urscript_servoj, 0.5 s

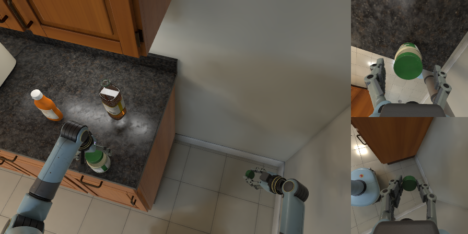R joints 11 9 74 44 -67 -84, 503 -192 942, 34 52 -79, 92 -34 18, 35. L joints 1 39 99 39 -96 24, 381 444 1033, 3 0 -100, 31 -95 1, 104. Torso joints 705. Camera 122 27 2039, 45 13 -88, 28 -96 0
servoj([0.1875, 0.1507, 1.2943, 0.7609, -1.1774, -1.4737]) # right
rq_move(169) # right
servoj([0.0211, 0.6731, 1.7296, 0.6739, -1.6840, 0.4173]) # left
rq_move(0) # left
set_torso([0.705])

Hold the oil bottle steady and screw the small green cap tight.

servoj([0.4367, 0.0757, 1.3417, 0.5519, -1.5380, -1.4181]) # right
rq_move(197) # right
servoj([0.0372, 0.8435, 1.7159, 0.9123, -1.3641, 0.0399]) # left
rq_move(1) # left
